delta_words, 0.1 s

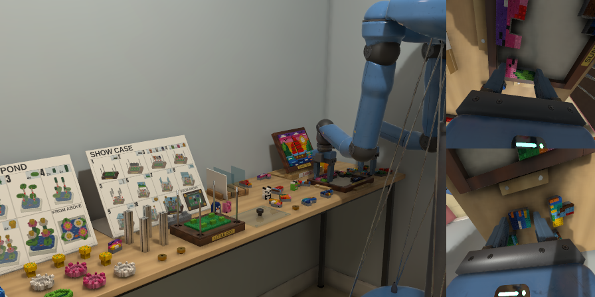R 674 579 2189, 0 100 0, -64 0 77, 53. L 438 569 2035, 0 100 0, 69 0 -72, 59. Base. Camera 603, 0 21 98, 100 0 0

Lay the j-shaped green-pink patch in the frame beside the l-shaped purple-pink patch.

R up 1 close 22 L right 0 open 13 B500500500
